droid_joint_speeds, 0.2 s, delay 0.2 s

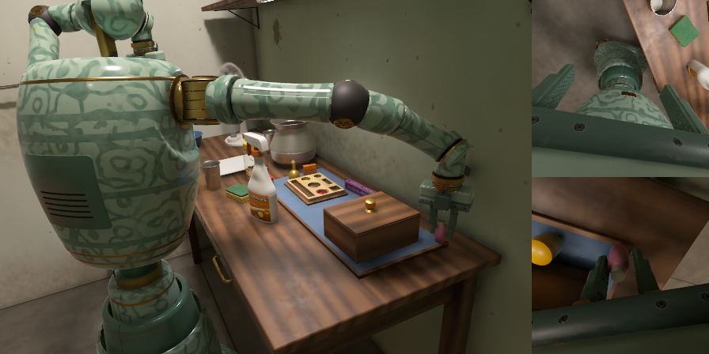R joints 86 95 -120 52 141 -67 -17, 212 -771 47, 1 0 -100, -32 -95 -1, 30. L joints 149 28 -103 119 163 -97 112, 341 78 389, 0 0 -100, 0 -100 0, 110. Torso joints 271. Base. Camera -656 -639 560, 86 32 -39, 31 -95 -9

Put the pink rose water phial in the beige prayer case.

[0.00, 0.02, 0.02, 0.02, -0.02, -0.01, 0.02, 0.78, 0.00, 0.00, 0.00, 0.00, 0.00, 0.00, 0.00, 0.00, 0.000, 0.000, 0.000, 0.00]
